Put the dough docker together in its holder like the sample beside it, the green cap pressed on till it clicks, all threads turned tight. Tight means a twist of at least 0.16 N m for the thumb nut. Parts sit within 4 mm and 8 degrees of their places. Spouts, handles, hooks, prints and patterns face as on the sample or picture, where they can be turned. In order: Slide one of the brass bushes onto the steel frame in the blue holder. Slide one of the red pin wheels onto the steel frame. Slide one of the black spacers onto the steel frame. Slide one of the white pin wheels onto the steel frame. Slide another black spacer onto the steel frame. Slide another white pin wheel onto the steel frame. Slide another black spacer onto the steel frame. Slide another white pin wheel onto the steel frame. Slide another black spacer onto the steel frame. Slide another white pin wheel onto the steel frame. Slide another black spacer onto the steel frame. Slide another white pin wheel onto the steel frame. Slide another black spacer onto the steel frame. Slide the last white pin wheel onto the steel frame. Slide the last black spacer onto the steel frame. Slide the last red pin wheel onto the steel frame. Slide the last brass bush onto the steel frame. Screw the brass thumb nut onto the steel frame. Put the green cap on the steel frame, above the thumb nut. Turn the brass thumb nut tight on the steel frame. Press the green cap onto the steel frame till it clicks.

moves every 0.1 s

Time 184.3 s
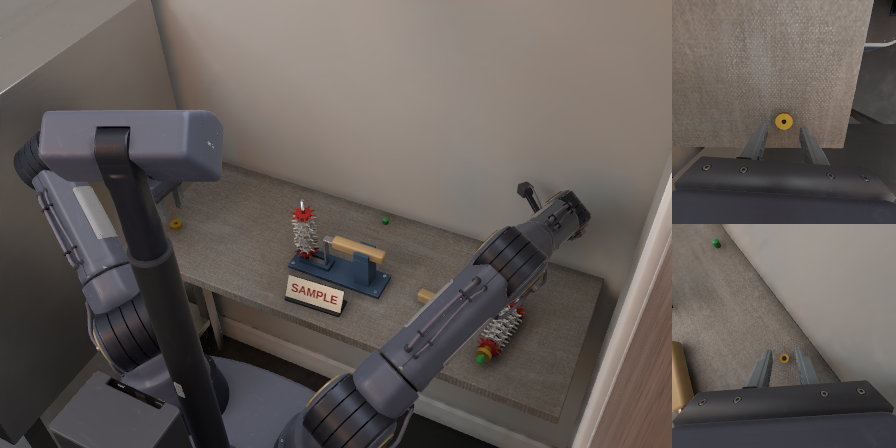C544 R588785522474587543585500553033e562703437 L396787564500600500447500415045e370693498

hold
R500501499
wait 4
R499499499
hold
hold
hold
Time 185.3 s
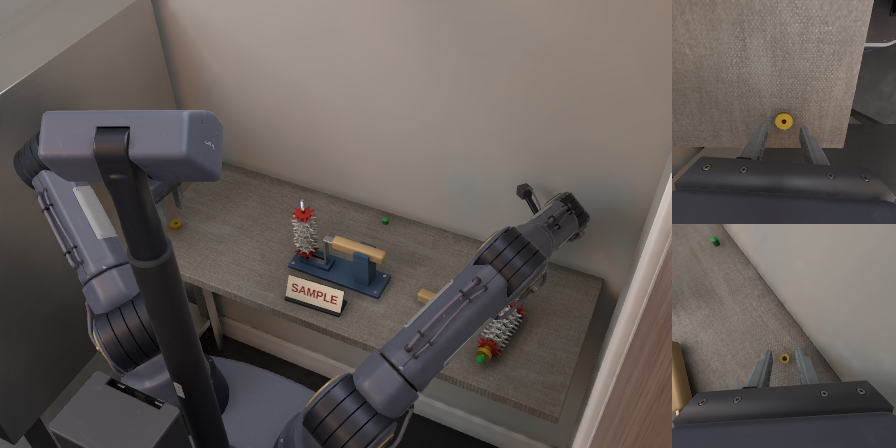C544 R588786522474587543585500553033e562704438 L396787564500600500447500415045e371693498

R499505499
R498513499
R499520499
R500521499
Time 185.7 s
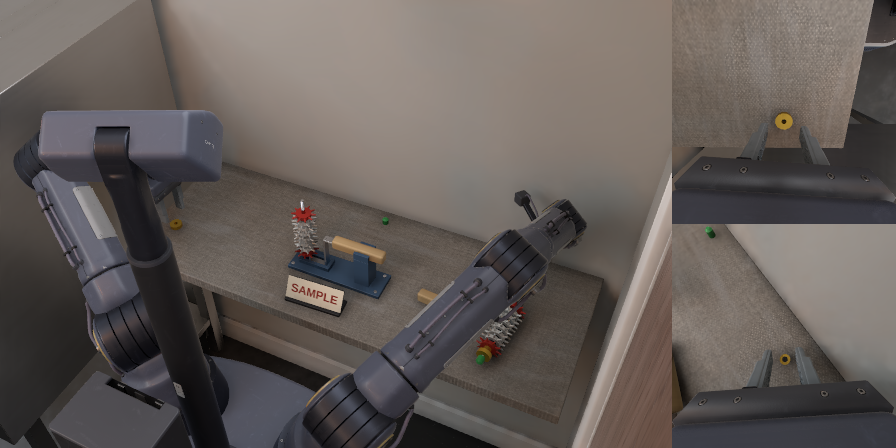C544 R587792522474587543585500553033e563706438 L396787564500600500447500415045e371693498

R500517499
R499510499500500500468
R499504499
hold
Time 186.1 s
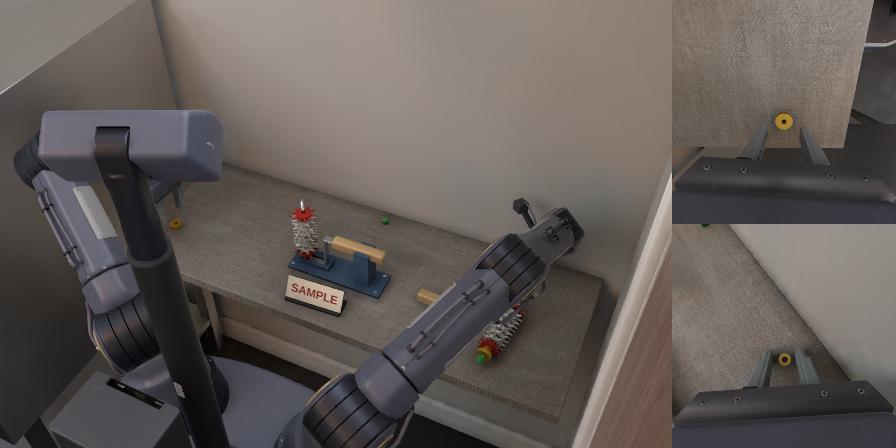C544 R587796522474587542585500553025e564709439 L396787564500600500447500415045e371693498

hold
hold
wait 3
R498491499
R495482499
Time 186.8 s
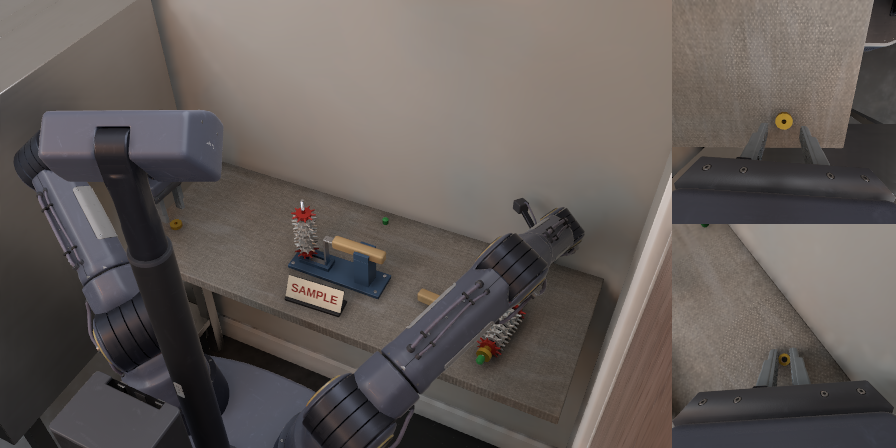C544 R587796522474587542585500553016e563708439 L396787564500600500447500415045e370693498

R483468500500498499500
R470460501500496499500
R456456502499492499500
R448459502499489499500
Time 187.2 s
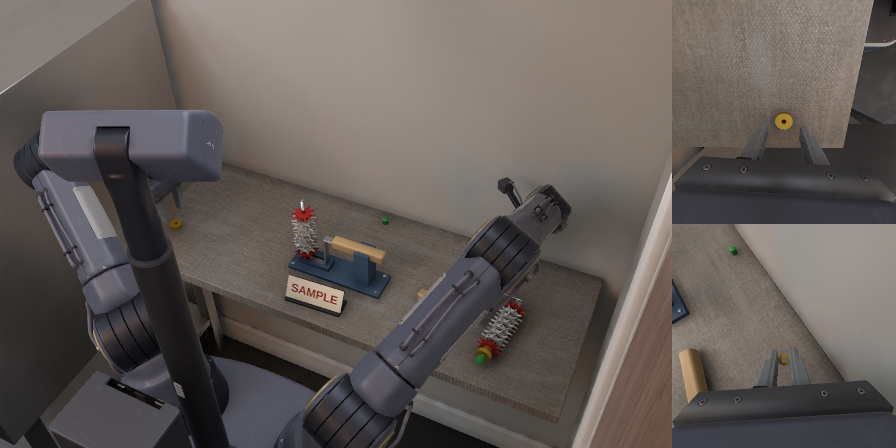C544 R579783523473587542583499556016e558696437 L396787564500600500447500415045e370693498

R443462502499486499500
R442466502499484500500
R441468502499483500500
R439469502499482499500e481487504
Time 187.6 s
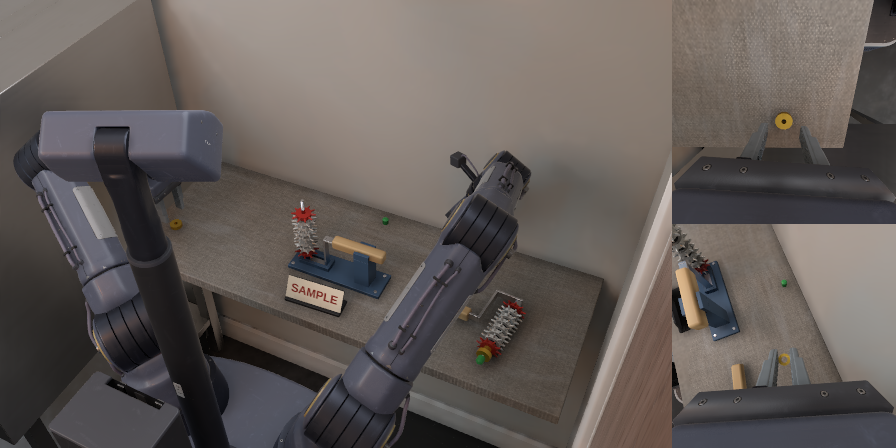C544 R555768525466588534569499572016e548685437 L396787564500600500447500415045e371693499

R439471502498482499500
R439473502498482499500
R438474502499482499500
R438475502499483499500
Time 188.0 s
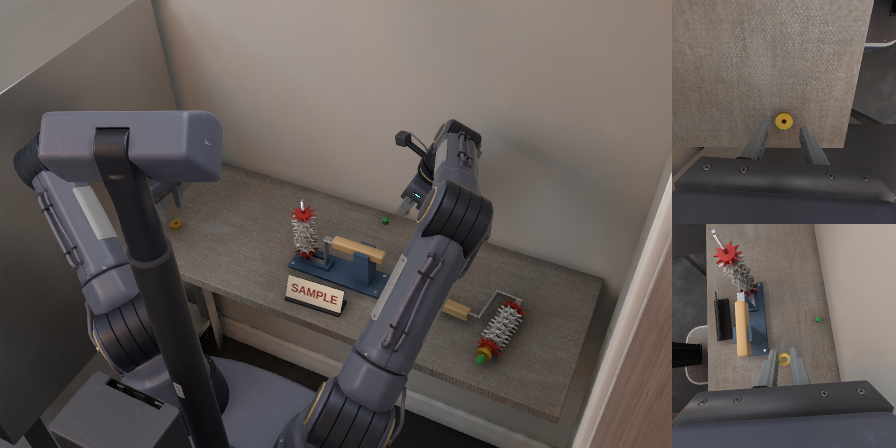C544 R526755528460589521546500589016e539681440 L396787564500600500447500415045e371693498

R437476502498483500500
R437477502498484500500
R436479501499486500500
R437481501499489499500
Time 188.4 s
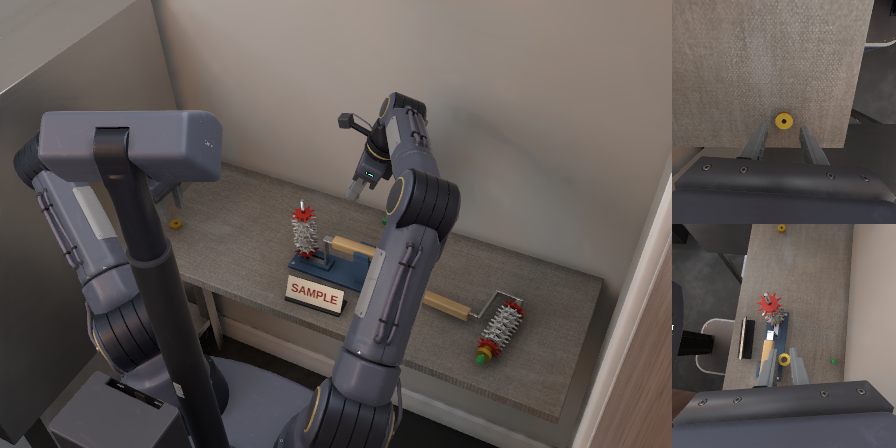C544 R503746530458590510527502596016e528680447 L396787564500600500447500415045e371693498

R441486501499493499500
R447492501500496500500
R461501500
R474508499500500500500
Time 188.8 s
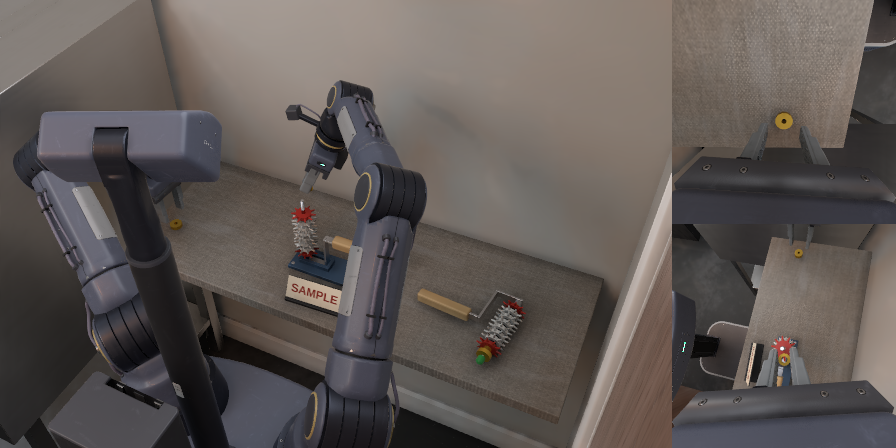C544 R478742532458591505517502598016e517680452 L396787564501600500447500415045e371693498

R489512498
R498511498
R502508497
R502505498
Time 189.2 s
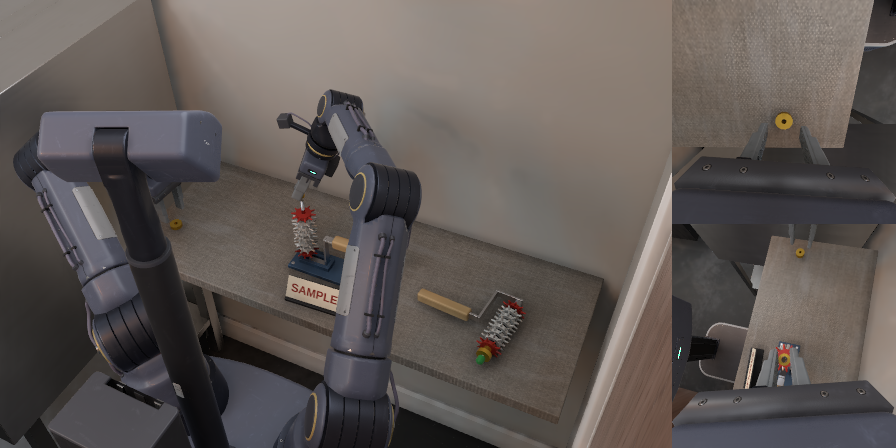C544 R475747531458591505518503598016e516681452 L396787564500600500447500415045e371693498

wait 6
R501499498
hold
R501499498
hold
